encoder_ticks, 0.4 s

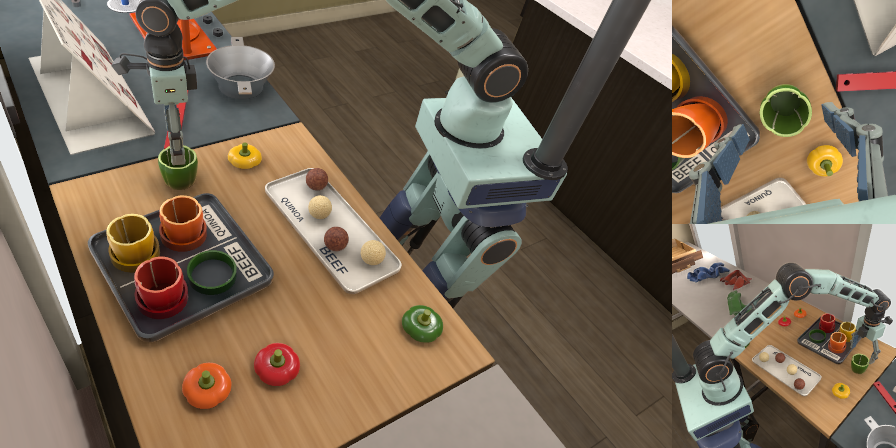R joints 2 49 -11 71 10 61 -17, 636 -89 118, 0 0 -100, 5 -100 0, 100. Torso joints 419. Base. Camera 617 839 872, -25 -64 -73, -96 23 12
2070,2610,1921,2857,2159,2738,1853,100,419,0,0,2048

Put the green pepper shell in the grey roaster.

2073,2619,1923,2857,2159,2730,1847,100,419,0,0,2048
